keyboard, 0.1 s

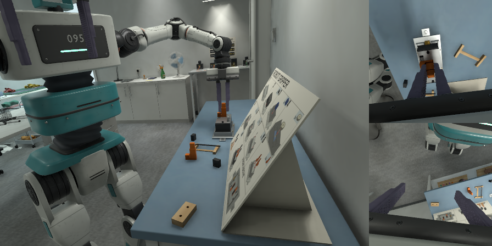R -260 -11 492, 0 100 0, 62 0 78, 128. L 140 255 897, -5 98 -20, 97 0 -23, 19. Base. Camera 351, -3 32 95, 99 10 0

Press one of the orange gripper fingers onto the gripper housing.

L> z17
